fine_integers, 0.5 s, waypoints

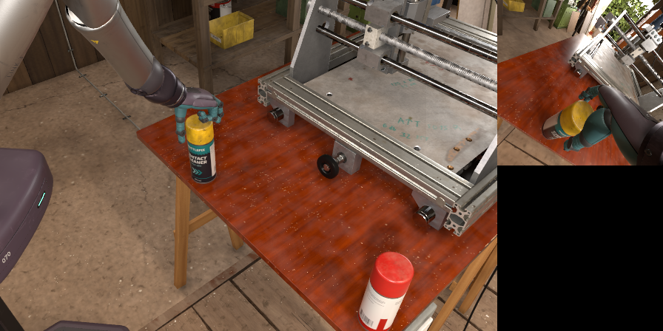R 361 427 157, 6 2 -100, 64 77 6, 89, tips 15 -6 124, 23 99 125, 6 99 125, -10 41 63, -21 39 57. Camera 553 -389 804, -7 73 -68, 100 9 0
36128,42748,15657,10557,29044,678,8946,1496,-565,12431,2350,9891,12546,613,9870,12516,-997,4146,6307,-2141,3895,5662

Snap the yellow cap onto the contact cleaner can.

35354,41627,22941,10557,29044,678,8881,1493,-487,12425,2337,9861,12558,616,9826,12523,-993,4001,6574,-2077,3873,5884
